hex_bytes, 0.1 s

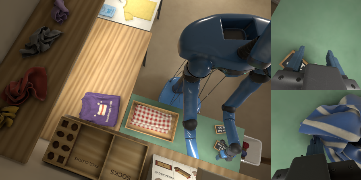R 412 1379 -282, -3 99 -12, -99 -4 -14, 3. L 693 1310 -208, 1 91 -42, -100 0 -1, 61. Base. Camera 1398, 0 96 27, 100 0 0

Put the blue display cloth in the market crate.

800800800800800800F228008008008008008005A3800800800
